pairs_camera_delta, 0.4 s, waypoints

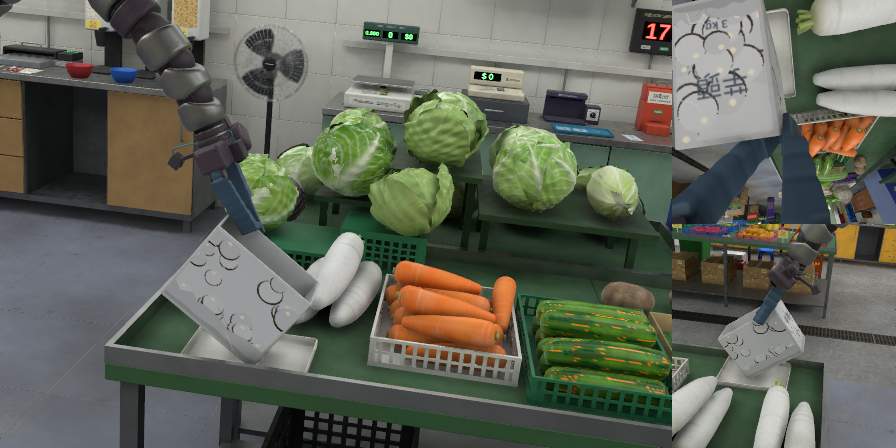R -157 13 1571, 37 90 21, 12 -28 95, 4. Camera 734, 9 -95 -30

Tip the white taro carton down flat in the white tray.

position x=+24 y=+19 z=+6 rotation rx=-1.2 ry=+4.2 rz=-13.6 grip=-4
